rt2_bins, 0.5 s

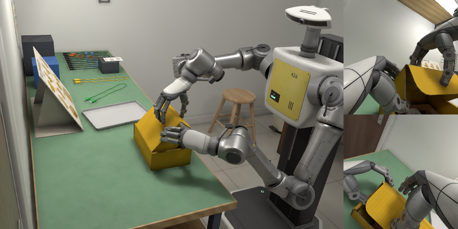R 657 27 968, 2 0 -100, 99 17 2, 71, tips 11 6 133, 25 93 136, 7 94 135, -11 94 131. L 674 84 921, 29 -84 -45, -86 -3 -50, 57, tips 13 -16 133, 26 -86 135, 7 -90 135, -10 -93 131. Base. Camera 1099 1002 1510, -37 -82 -44, -92 38 7

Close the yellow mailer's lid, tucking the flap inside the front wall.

0 141 128 115 126 143 128 117 129 129 129 128 128 128 128 128 128 128 128 128 128 128 128 128 128 128 152 128 128 128 128 128 128 128 128 128 128 128 128 128 128 128
